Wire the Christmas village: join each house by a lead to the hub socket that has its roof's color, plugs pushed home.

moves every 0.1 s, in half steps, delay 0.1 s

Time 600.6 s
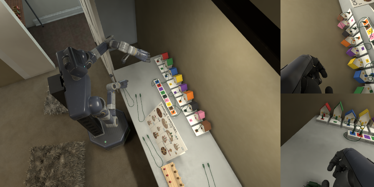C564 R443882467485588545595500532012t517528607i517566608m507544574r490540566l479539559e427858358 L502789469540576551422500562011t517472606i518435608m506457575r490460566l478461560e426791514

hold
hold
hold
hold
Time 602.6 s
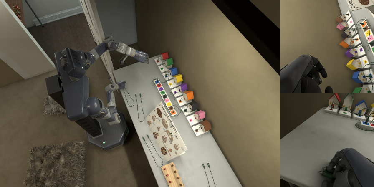C564 R438901476483588544594500535011t517528607i518564607m507544574r490540566l479539559e434856366 L502790469540576550422500562011t517472606i518435608m506457575r490460566l478461560e425791514

R504520498
R504520498
R506520500i498506505
R504520498i498508506
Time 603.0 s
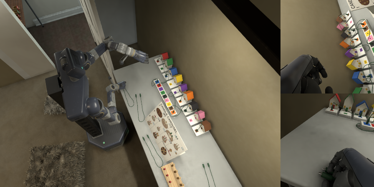C564 R439902476483588545593499536009t517528607i519560603m507544574r490540566l479539559e435856366 L501790469540576551422500562011t517472606i518435608m506457575r490460566l478461560e425791514

Ri497510507
Ri497510508
Ri497510508
Ri497509507
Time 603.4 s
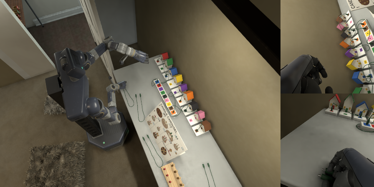C564 R440901477484588545593498536010t517528607i518564605m507544574r490540566l479539559e435856366 L502790469540576551422500562011t517472606i518435608m506457575r490460566l478461560e425791514

R498522494t499494500i496516506
R500518494t498488501i495525504
R502514496t498488501i495527503
R506514498t499492500i496524502
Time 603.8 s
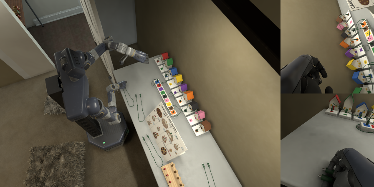C564 R440901476484588544593499536025t516521607i516578609m507544574r490540566l479539559e435856366 L501790469540576551422500562011t517472606i518435608m506457575r490460566l478461560e425791514

R508502503i500500499
R508500501i501492499
R508500501i501488499
R506500502i501492499
